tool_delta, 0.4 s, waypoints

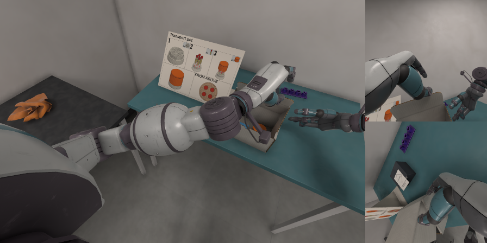R 471 537 473, -91 19 38, 33 87 35, 50, tips 21 10 154, 21 106 155, 9 54 93. L 300 330 401, 74 53 42, -30 81 -50, 20, tips 21 -30 153, 22 -86 155, 9 -54 93. Base. Head 29 50. Camera 673, 0 77 64, 100 0 0

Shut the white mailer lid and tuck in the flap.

R506512498504497502501t500500500i500501500m500500499 L501499499500501500499t500499500i500500500m500500499 B500500500
